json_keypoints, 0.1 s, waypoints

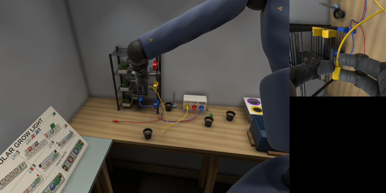R 797 43 295, 52 -25 -82, -71 41 -58, 5, tips 0 -16 158, 15 10 159, -15 13 160. Base. Camera -54 334 820, 79 -27 -55, -35 -94 -5
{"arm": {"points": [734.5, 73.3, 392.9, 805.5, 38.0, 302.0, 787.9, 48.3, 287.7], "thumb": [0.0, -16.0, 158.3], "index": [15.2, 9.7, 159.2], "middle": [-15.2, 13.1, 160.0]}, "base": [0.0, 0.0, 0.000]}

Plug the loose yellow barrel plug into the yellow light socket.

{"arm": {"points": [778.6, 37.3, 394.5, 850.4, 9.3, 302.0, 835.4, 15.8, 290.5], "thumb": [0.0, -4.8, 152.2], "index": [15.2, 0.2, 154.7], "middle": [-15.2, 3.1, 155.0]}, "base": [-0.1, 0.0, 0.000]}
